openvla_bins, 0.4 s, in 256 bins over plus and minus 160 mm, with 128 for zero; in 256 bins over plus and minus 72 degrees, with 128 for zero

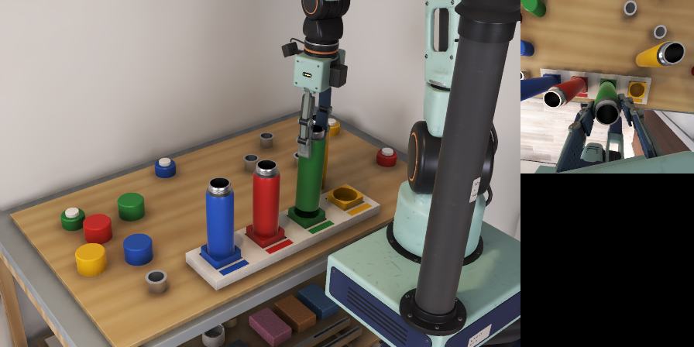R 104 -64 1364, -4 88 48, 54 -38 75, 50. Base. Camera 864, 1 -86 -52

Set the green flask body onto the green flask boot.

127 136 134 128 128 128 78 128 128 128
